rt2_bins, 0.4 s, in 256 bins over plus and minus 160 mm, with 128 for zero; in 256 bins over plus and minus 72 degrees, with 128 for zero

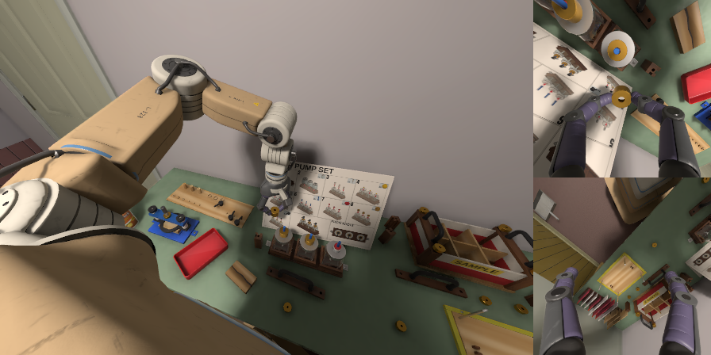R 283 -315 356, 0 0 -100, 50 87 0, 126, tips 0 -74 146, 0 74 147. L 393 251 149, 0 1 -100, -87 49 0, 22, tips 0 19 145, 0 -20 146. Base. Head 38 42. Camera 90 51 623, 59 45 -67, 61 -79 0

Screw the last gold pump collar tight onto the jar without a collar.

0 128 127 128 128 128 128 0 128 128 128 128 128 128 142 53 143 128 128 131 240 128 128 128 128 128 128 128 128 128 128 128
